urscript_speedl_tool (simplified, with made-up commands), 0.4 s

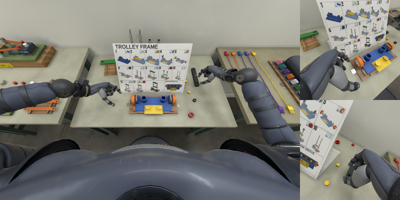R 313 507 402, -31 94 10, -12 -14 98, 20, tips 15 22 124, 16 72 126, 6 44 74, -10 40 66, -21 40 60. L -181 487 261, 58 77 -27, -23 -17 -96, 48, tips 15 -4 124, 15 -89 126, 6 -44 74, -10 -41 66, -22 -40 59. Base. Head 0 63. Camera 612, 0 89 45, 100 0 0

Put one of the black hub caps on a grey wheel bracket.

right: speedl(in_tool([-0.149, 0.080, 0.019, 0.14, -0.67, -0.10]), a=5)
right: rq_move(195)
right: set_thumb([0.000, 0.000, 0.000])
right: set_index([0.000, 0.000, 0.000])
right: set_middle([0.000, 0.000, 0.000])
right: set_ring([0.000, 0.000, 0.000])
right: set_little([0.000, 0.000, 0.000])
left: speedl(in_tool([0.000, 0.000, 0.000, 0.00, 0.00, 0.00]), a=5)
left: rq_move(129)
left: set_thumb([0.000, 0.000, 0.000])
left: set_index([0.000, 0.000, 0.000])
left: set_middle([0.000, 0.000, 0.000])
left: set_ring([0.000, 0.000, 0.000])
left: set_little([0.000, 0.000, 0.000])
set_base([0.000, 0.000, 0.000])
set_head([0.00, 0.00])
